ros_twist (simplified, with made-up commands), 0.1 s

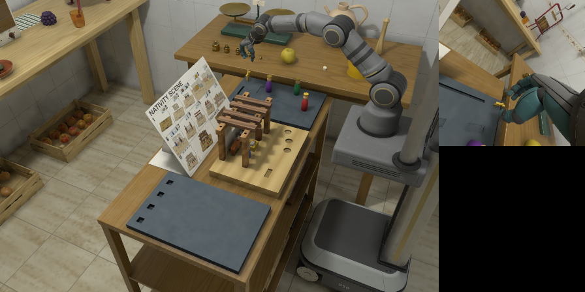R 651 -152 204, -8 -13 -99, 92 -38 -2, 31, tips 12 17 104, 17 61 105, 4 61 105. Base. Camera 38 1237 1052, 37 -65 -67, -89 -46 -5

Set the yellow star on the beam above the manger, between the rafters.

twist: {linear: {x: 0.087, y: -0.174, z: -0.112}, angular: {x: -0.26, y: -0.01, z: 0.94}}
gripper: {position: 0.032}
thumb: {thumb_x: 0.000, thumb_y: 0.000, thumb_z: 0.000}
index: {index_x: 0.000, index_y: 0.000, index_z: 0.000}
middle: {middle_x: 0.000, middle_y: 0.000, middle_z: 0.000}
cmd_vel: {linear: {x: 0.000, y: 0.000}, angular: {z: 0.00}}
